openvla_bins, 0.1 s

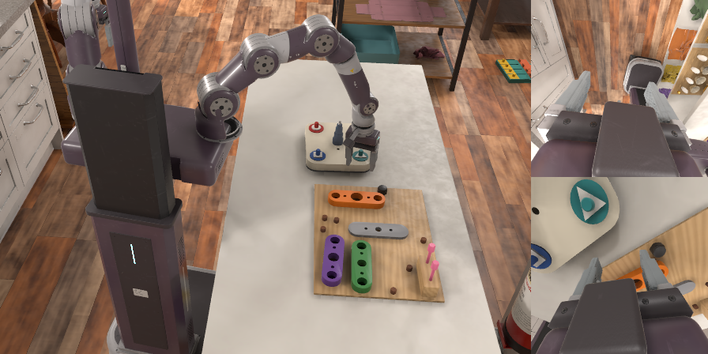R 299 -43 1831, 5 77 63, 90 23 -36, 66. L -577 -467 1989, -1 77 64, 98 15 -16, 94. Base. Camera 1219, 1 -76 -64

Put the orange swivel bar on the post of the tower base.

127 132 125 129 146 144 179 128 128 128 128 128 128 255 128 128 128
